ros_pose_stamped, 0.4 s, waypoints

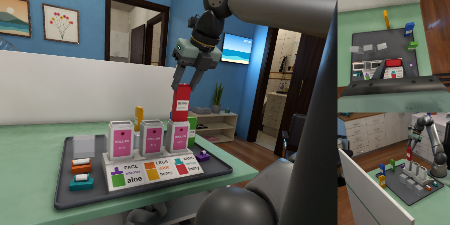R 327 -137 242, 50 -10 -86, -21 -98 -1, 45. Base. Camera -59 220 277, 76 -61 -22, -61 -79 9
pose: {position: {x: 0.3271, y: -0.1369, z: 0.2420}, orientation: {x: 0.959, y: -0.104, z: 0.262, w: 0.023}}
gripper: {position: 0.0452}
base: {forward: 0.0000, left: 0.0000, turn_left: 0.000}

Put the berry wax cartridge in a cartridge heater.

pose: {position: {x: 0.3269, y: -0.1369, z: 0.1763}, orientation: {x: 0.960, y: -0.105, z: 0.259, w: 0.022}}
gripper: {position: 0.0373}
base: {forward: -0.0001, left: -0.0001, turn_left: 0.000}
